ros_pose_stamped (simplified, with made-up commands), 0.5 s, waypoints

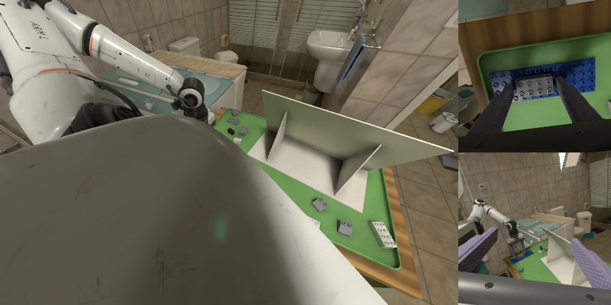R 436 -206 448, -3 100 -7, 94 1 -34, 128. L 219 431 36, 0 0 -100, 84 54 0, 76. Base. Head 59 50. Camera 110 66 498, 33 55 -77, 86 -52 0
right_pose: {position: {x: 0.4356, y: -0.2062, z: 0.4483}, orientation: {x: -0.591, y: -0.431, z: -0.383, w: 0.564}}
right_gripper: {position: 0.1280}
left_pose: {position: {x: 0.2195, y: 0.4314, z: 0.0363}, orientation: {x: 0.479, y: 0.878, z: 0.001, w: 0.000}}
left_gripper: {position: 0.0756}
base: {forward: 0.0000, left: 0.0000, turn_left: 0.000}
head: {pan: 1.027, tilt: 0.874}

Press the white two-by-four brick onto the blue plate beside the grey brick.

right_pose: {position: {x: 0.4355, y: -0.2064, z: 0.4479}, orientation: {x: -0.590, y: -0.431, z: -0.383, w: 0.564}}
left_pose: {position: {x: 0.2350, y: 0.3883, z: 0.0614}, orientation: {x: 0.597, y: 0.802, z: -0.001, w: 0.006}}
left_gripper: {position: 0.0476}
